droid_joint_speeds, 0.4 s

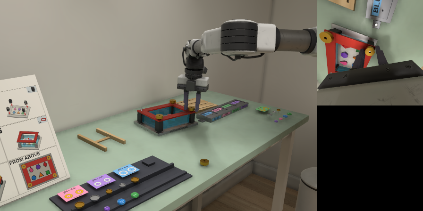R joints -62 94 104 104 89 76 -155, 725 96 72, 1 0 -100, -92 -40 -1, 32. Torso joints 683. Base. Camera -21 1127 499, 63 -71 -32, -74 -67 3

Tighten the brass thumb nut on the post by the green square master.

[0.01, 0.01, 0.01, 0.00, 0.00, 0.00, 2.03, 0.84, 0.001, 0.000, 0.000, 0.000]
